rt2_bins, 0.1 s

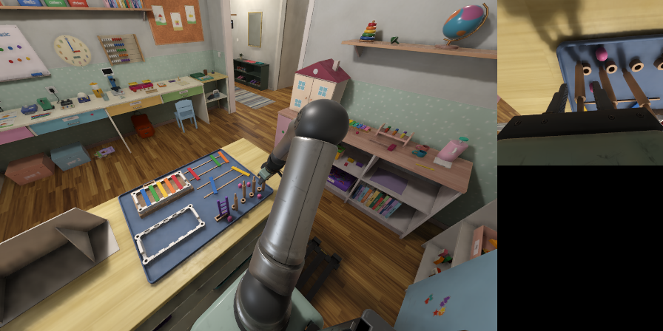R 387 -369 90, 34 0 -94, 0 100 0, 43. Base. Camera -6 94 733, 55 -50 -67, -67 -74 0

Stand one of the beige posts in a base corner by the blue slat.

0 128 128 128 128 128 128 248 128 128 128
